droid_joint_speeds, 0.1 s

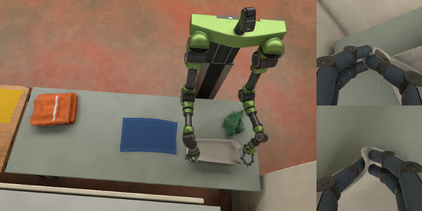R joints -2 15 87 31 -60 125, 662 -152 907, 26 0 -97, -66 -73 -18, 0, tips 0 -10 146, 12 7 148, -12 5 148. L joints 15 5 89 46 -73 25, 659 268 907, 85 1 -53, -23 -90 -38, 0, tips 0 3 141, 12 -5 144, -12 -5 144. Torso joints 693. Base. Camera 986 -404 2599, -40 -2 -91, -9 100 2

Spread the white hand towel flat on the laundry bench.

[0.00, 0.32, -0.73, 0.11, 0.28, -0.21, 1.00, 0.000, 0.000, 0.000, 0.000, 0.000, 0.000, 0.000, 0.000, 0.000, -0.05, 0.35, -0.66, 0.07, 0.17, 0.03, 1.00, 0.000, 0.000, 0.000, 0.000, 0.000, 0.000, 0.000, 0.000, 0.000, 0.000, 0.000, 0.000, 0.00]
